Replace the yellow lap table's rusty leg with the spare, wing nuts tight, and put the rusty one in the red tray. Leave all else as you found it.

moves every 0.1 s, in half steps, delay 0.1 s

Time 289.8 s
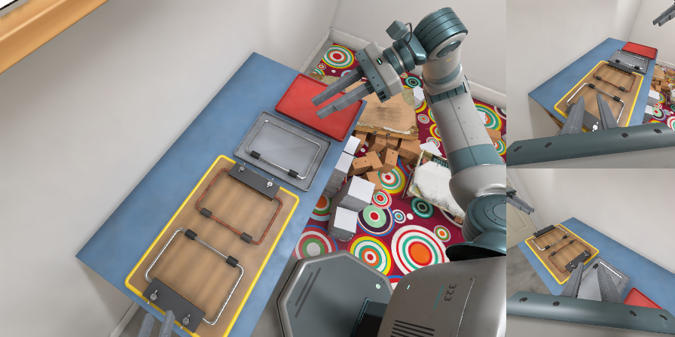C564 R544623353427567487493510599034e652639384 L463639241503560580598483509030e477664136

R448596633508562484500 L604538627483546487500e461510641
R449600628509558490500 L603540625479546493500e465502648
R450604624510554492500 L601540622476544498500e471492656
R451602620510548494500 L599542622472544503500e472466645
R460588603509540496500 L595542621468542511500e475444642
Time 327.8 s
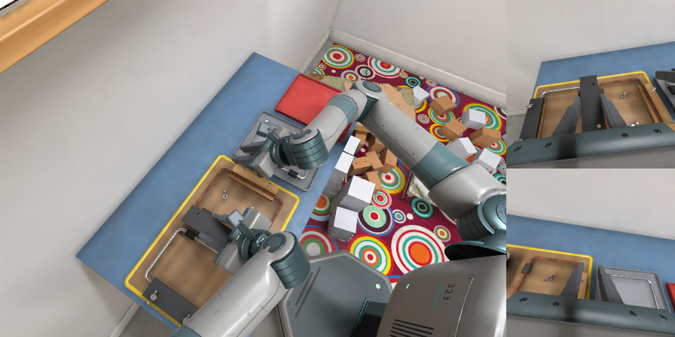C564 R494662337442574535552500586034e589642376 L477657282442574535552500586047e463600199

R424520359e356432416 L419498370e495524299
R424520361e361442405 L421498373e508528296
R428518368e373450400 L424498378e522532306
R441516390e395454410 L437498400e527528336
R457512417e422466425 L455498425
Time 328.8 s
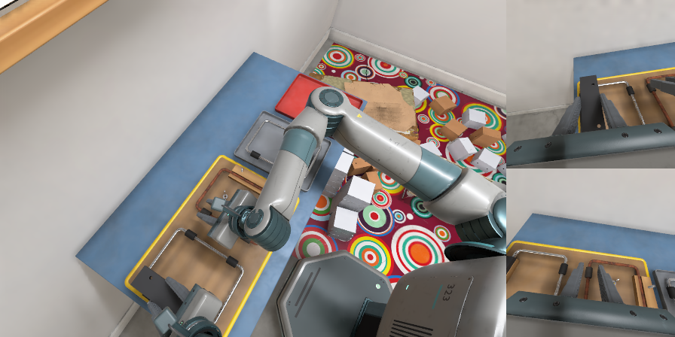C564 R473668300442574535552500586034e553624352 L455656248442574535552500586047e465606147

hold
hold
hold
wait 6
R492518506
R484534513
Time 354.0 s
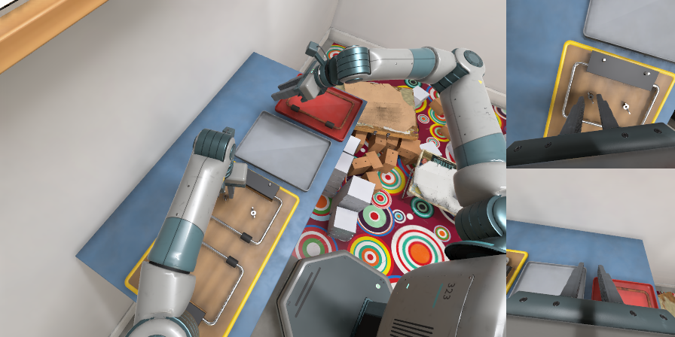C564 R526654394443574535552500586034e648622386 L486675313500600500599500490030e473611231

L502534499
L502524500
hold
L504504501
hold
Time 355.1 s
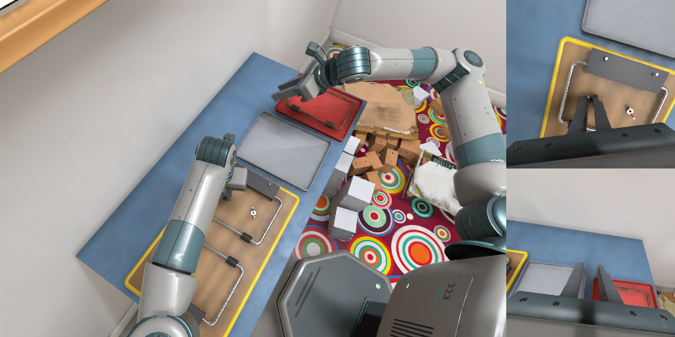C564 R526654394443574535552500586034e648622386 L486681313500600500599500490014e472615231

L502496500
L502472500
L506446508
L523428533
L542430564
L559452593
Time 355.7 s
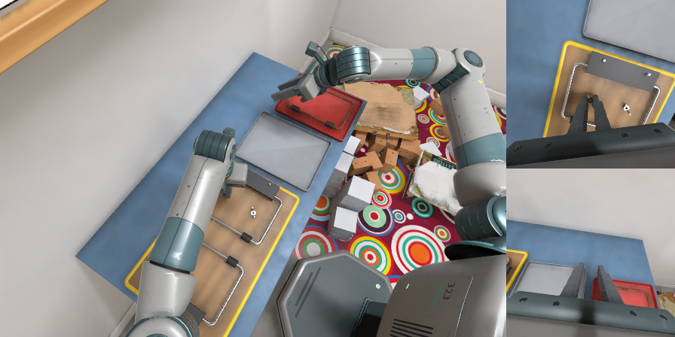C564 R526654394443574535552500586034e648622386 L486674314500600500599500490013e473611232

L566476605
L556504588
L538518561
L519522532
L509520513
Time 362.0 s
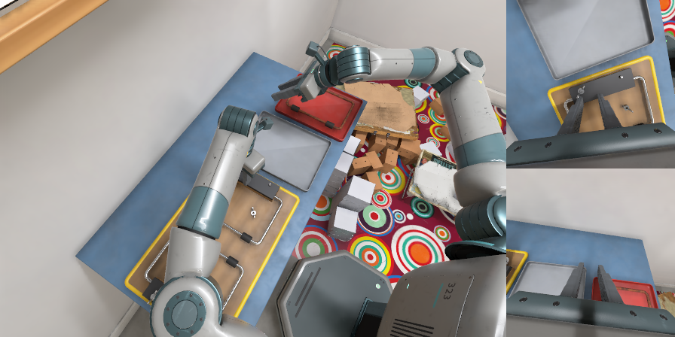C564 R526654394443574535552500586034e648622386 L497672327500600500575500434036e482611245

L539500559502484500500
L549500550502486500500
L552502530502486500500
L548502506501486502500
L542502488502484500500
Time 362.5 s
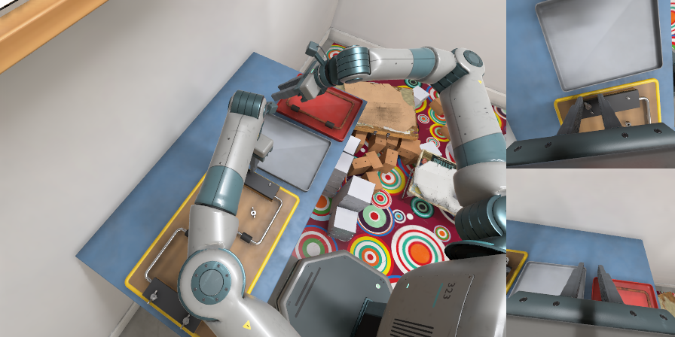C564 R526654394443574535552500585034e648622386 L504673337500600499582499443036e490611255

L534500473500484500500
L520500462500484500500
L499500448500484500500
L479500443500484500500
L467500450498484500500
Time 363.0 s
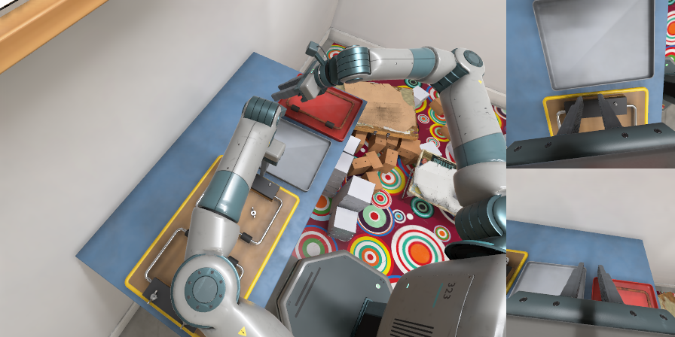C564 R526654394442574535552500586034e648622386 L509673331499600500588501453037e487610251

L461500467498484500500
L461502492498484500500
L462502511498484500500
L470502528500484500500
L479502542500484502500
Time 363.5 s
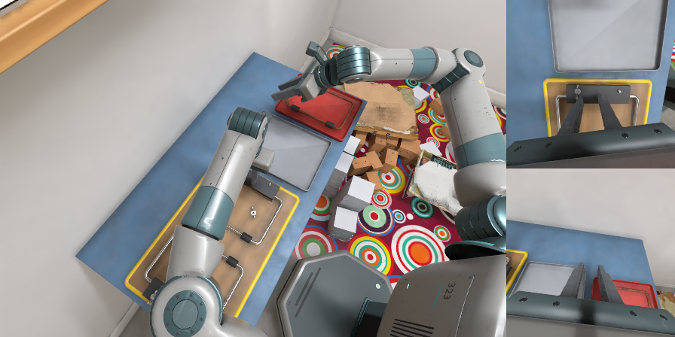C564 R526654394443574535552500586034e648622386 L502673326500600500593500463036e482610245

L498502559500484502500
L516502568500484502500
L530500563501486502500
L538500545501486502500
L542500521502486500500
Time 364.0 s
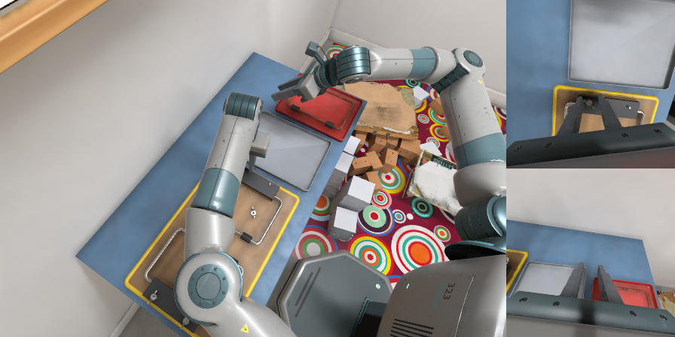C564 R526654394443574535552500585034e648622386 L501673336500600499597500474036e490611254

L545500503502484500500
L541500485500484500500
L534500471500484500500
L518502451500484500500
L502502441500484500500
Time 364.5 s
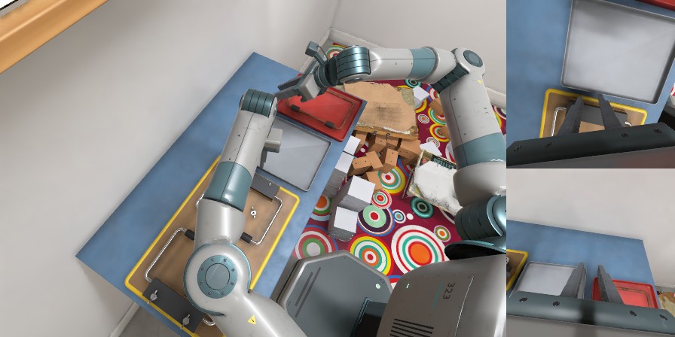C564 R526654394443574535552500586034e648622386 L509673337500600500599500485036e492610256

L487502443500484500500
L476500457498484500500
L466500479498484500500
L462502497498484500500
L462502513498484500500
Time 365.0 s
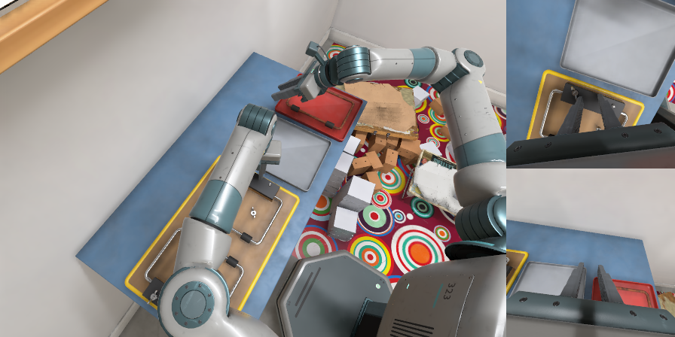C564 R526654394442574535552500586034e648622386 L506673327500600500600500496036e484610247

L466502527500486500500
L482504539
L496506540
L495506528500498502500
L490506514
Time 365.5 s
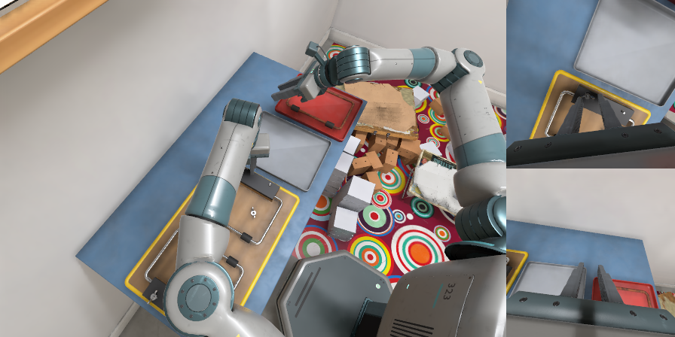C564 R526654394443574535552500586034e648622386 L500673332501600500600499505036e486610250

L489504503
hold
hold
hold
L502500500500502500464
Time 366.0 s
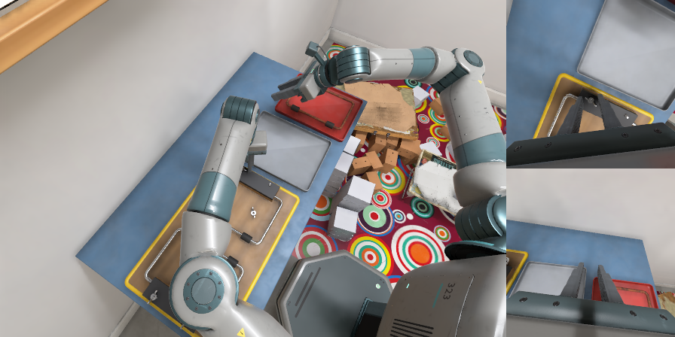C564 R526654394443574535552500586034e648622386 L498674334500600500600500505036e487611251

L502500500500512500500
L502500500500550500500
L502500500500594500500
L502500500500628500500
L502502500500638500500
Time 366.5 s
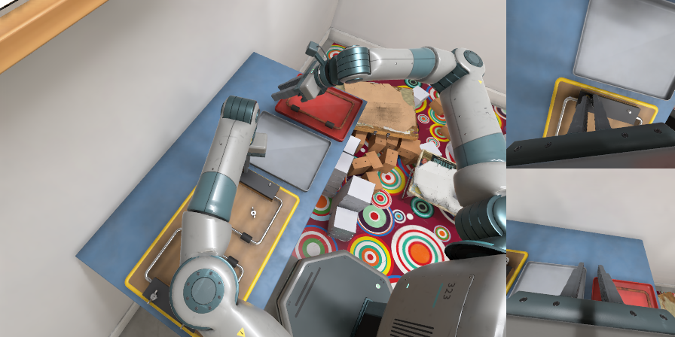C564 R526654394443574535552500586034e648622386 L498674334500600500598500482013e487611251

L502500500500620500500
L502500500500596500500
L502500500500570500500
L502500500500550500500
L502500500500532500500
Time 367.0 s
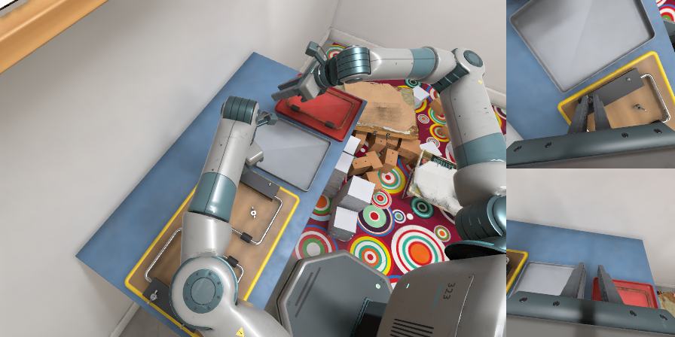C564 R526654394443574535552500586034e648622386 L498674334500600500557500418013e487612251

hold
hold
hold
hold
L502500500500504500519
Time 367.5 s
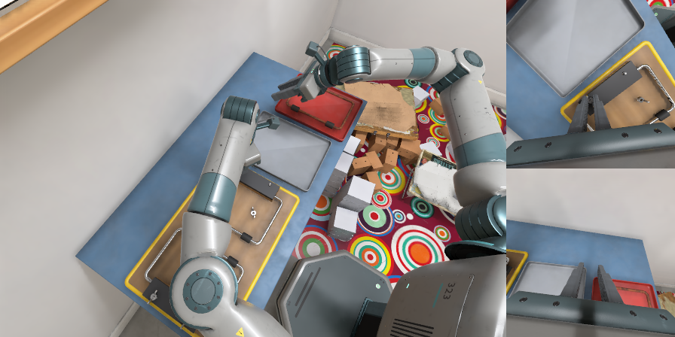C564 R526654394443574535552500586034e648622386 L498674334500600500546500411013e487612251

hold
hold
hold
L504488501
L504466501
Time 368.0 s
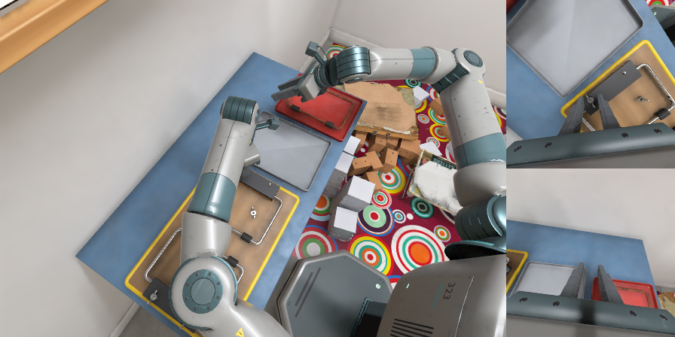C564 R526654394443574535552500586034e648622386 L498674334500600500545500411032e487612251

L508448484502486500500
L515448456501460502500
L522464421500432502500e450452428
L528492396500410500500e441438405
L532514380500396498500e439444396
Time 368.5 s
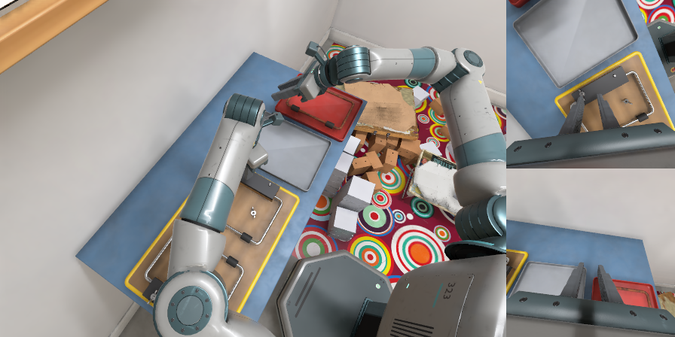C564 R526654394442574535552500586034e648622386 L501665326499600500565501424032e484606246

L536526375499392498500
L533526385499400498500
L527522410499420498500
L519516439499446498500
L512508468499470498500
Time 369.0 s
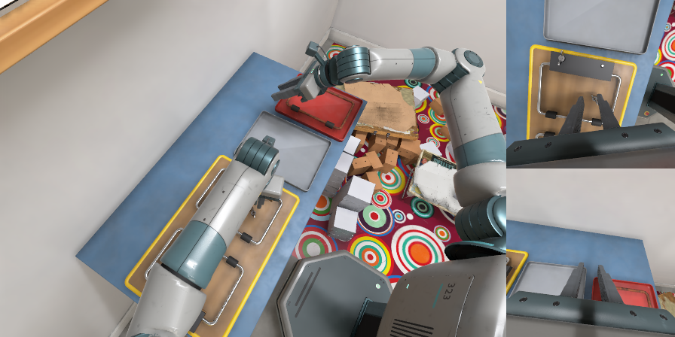C564 R526654394442574535552500586034e648622386 L506669303499600501598501483032e474598228

L507504487
hold
hold
hold
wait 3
L502520500500500500503
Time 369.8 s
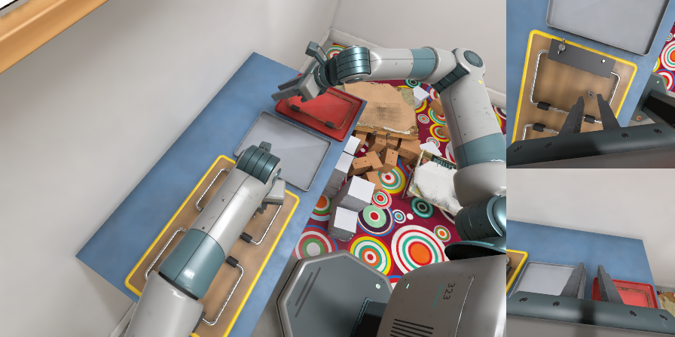C564 R526654394443574535552500586034e648622386 L507670300500600500600500491032e472598225

L502538499
L502550499500500500496
L502546499
L502540500
L504532501
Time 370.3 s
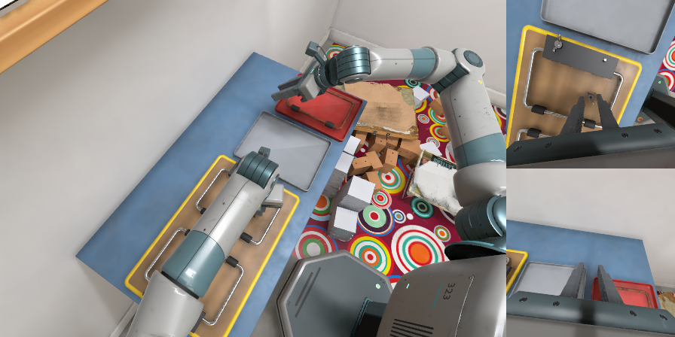C564 R526654394443574535552500586034e648622386 L507677300500600500600500491030e472602225

L504522501
hold
L502504500
hold
hold
L502502500500500502470
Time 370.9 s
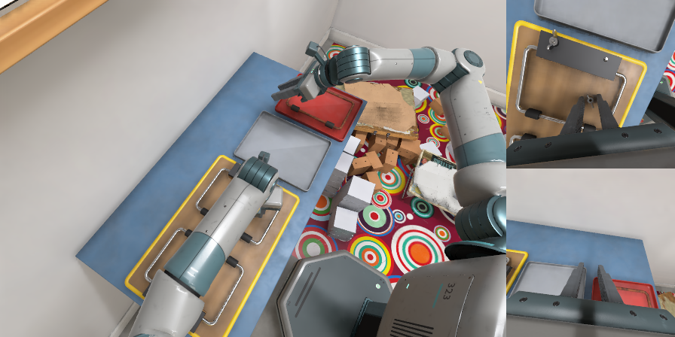C564 R526654394443574535552500586034e648622386 L507681300500600500600500491030e471604226

hold
hold
hold
L502486500
L502458500
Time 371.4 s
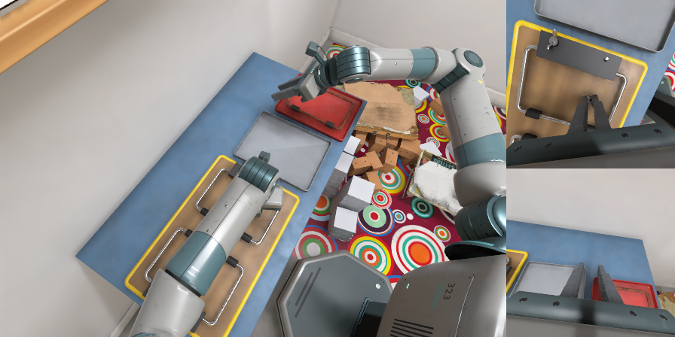C564 R526654394443574535552500586034e648622386 L507681300499600500600501491013e471604226

L512434517
L531426547
L552438581
L565464603
L562490598500500500500e557494584
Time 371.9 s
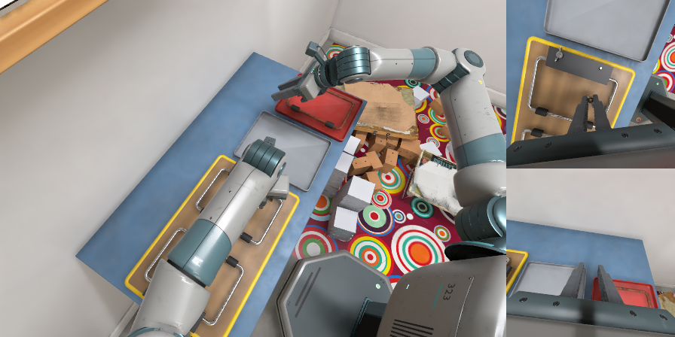C564 R526654394443574535552500586034e648622386 L511670306500600500600500491013e476598231

L547512576
L530522547
L515522522
L506518508
L503514503
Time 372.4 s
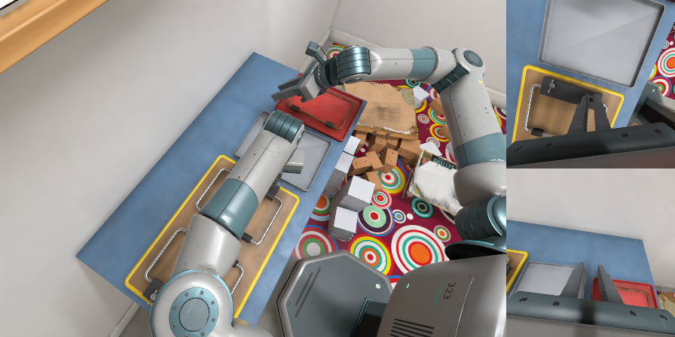C564 R526654394443574535552500586034e648622386 L520670320500600500600500491013e485598245

L502512500
hold
hold
hold
hold
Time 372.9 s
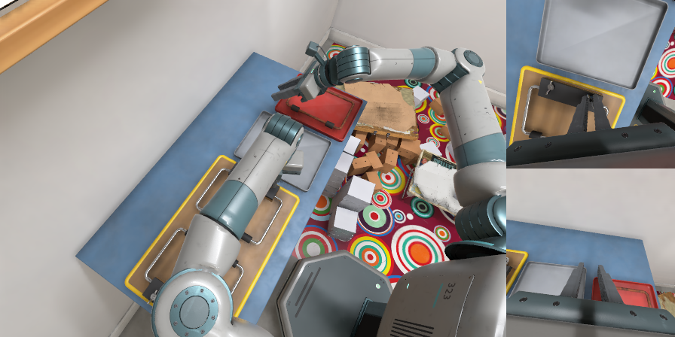C564 R526654394443574535552500586034e648622386 L520672321500600500600500491013e485599246

L504504501
L504508501500508500500
L502508500500548500500
L502506500500594500500
L502502500500630500500
L502502500500646500500
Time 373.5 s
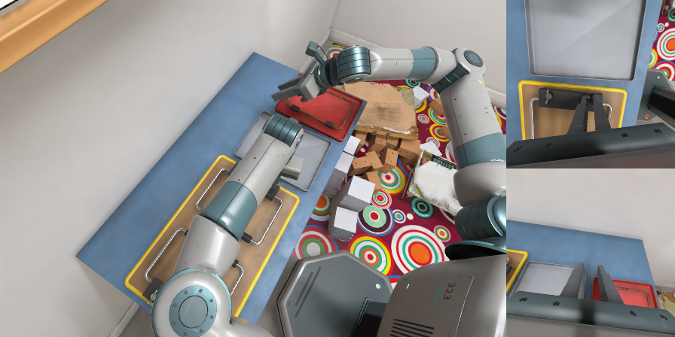C564 R526654394443574535552500586034e648622386 L520673321500600500592500461013e484601246

L502502500498650500500
L502502500498642500500
L502502500500602500500
L502502500500556500500
hold
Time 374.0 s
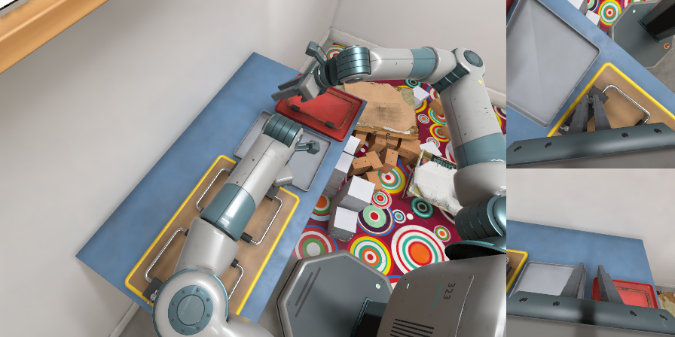C564 R526654394443574535552500586034e648622386 L520673321500600500522500403013e484606246

hold
hold
hold
L502502500500500500523
hold
hold
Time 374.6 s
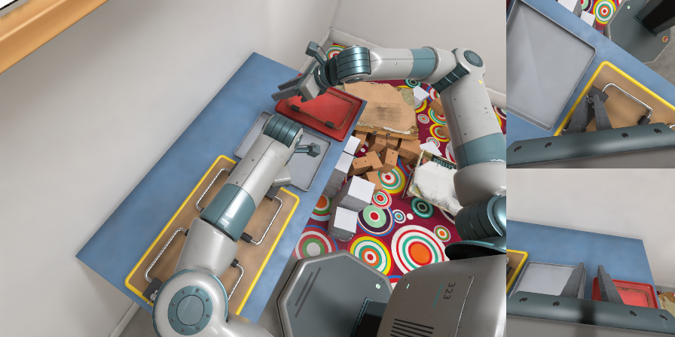C564 R526654394443574535552500586034e648622386 L520673321500600500518500402031e484606246

hold
L510498500500496502500
L525494500500492502500
L538494495500488502500
L546496489500486500500
L544500480500484500500
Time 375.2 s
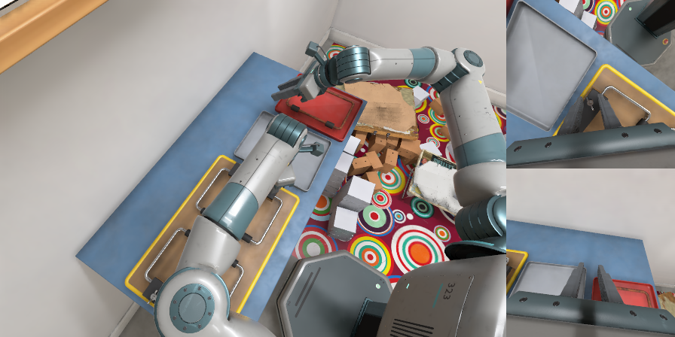C564 R526654394443574535552500586034e648622386 L522672320499600500521500402036e485605247

L534500471500484500500
L519500464500484500500
L504500460500484498500e474490465
L481500460499484498500
L457502465498484500500
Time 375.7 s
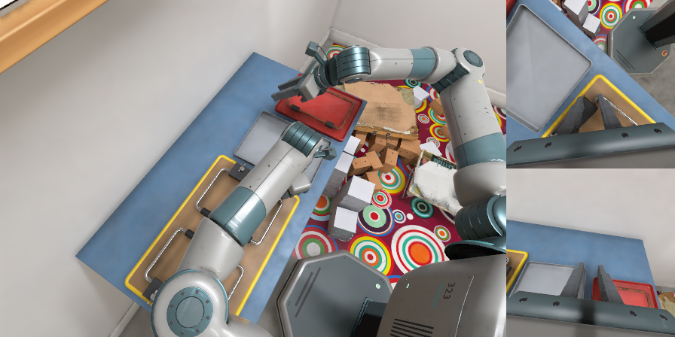C564 R526654394442574535552500586034e648622386 L528672315499600500532501405036e483604245

L444502476498484500500
L445502490500484502500
L454500509500484500500
L469500525500484502500
L484502537500484502500
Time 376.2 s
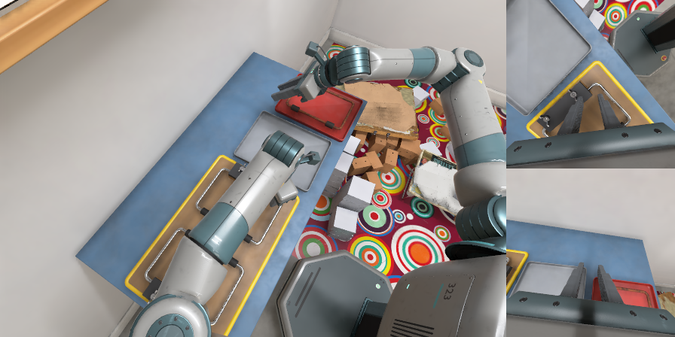C564 R526654394443574535552500586034e648622386 L519672310500600500543500410036e478603238

L499502545500484502500
L521502549500484500500
L544502548500484500500
L560502540502486500500
L564500524502486500500
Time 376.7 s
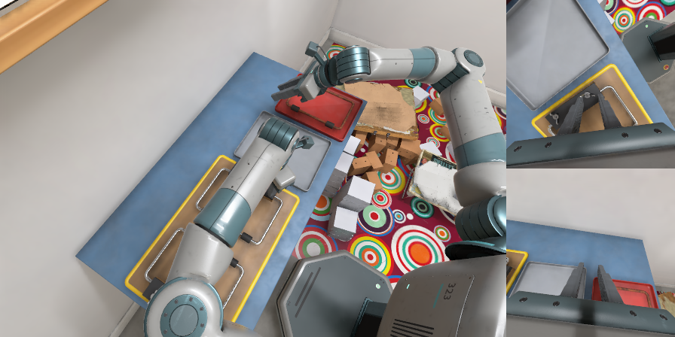C564 R526654394443574535552500586034e648622386 L519672319500600499553499415036e483604244

L555500503502486500500
L543500484500484500500
L532502471500484500500
L520502462500484500500
L499502456500484500500
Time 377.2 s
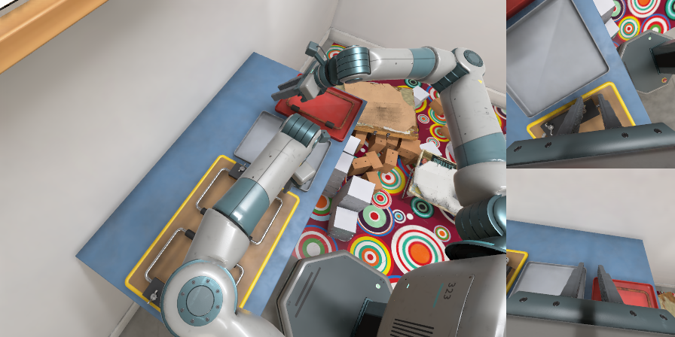C564 R526654394443574535552500586034e648622386 L529672320500600500562500422037e487602249

L473500450500484500500
L457500456500484500500
L452500469498484500500
L456502493498484500500
L464502514498484500500
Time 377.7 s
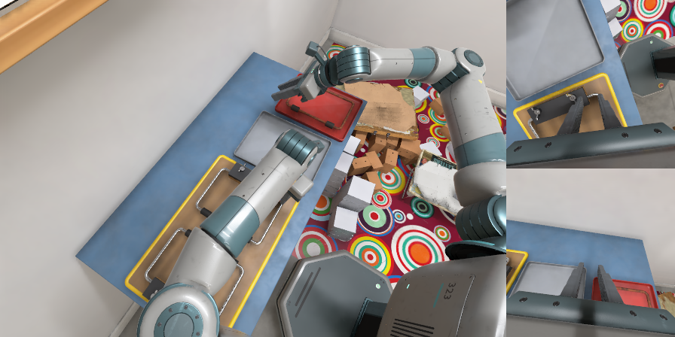C564 R526654394442574535552500586034e648622386 L524672311500600501571501429036e480602240

L472502530500484500500
L483502541500484500500
L501502552500484502500
L526502560500486502500
L541502558501486502500
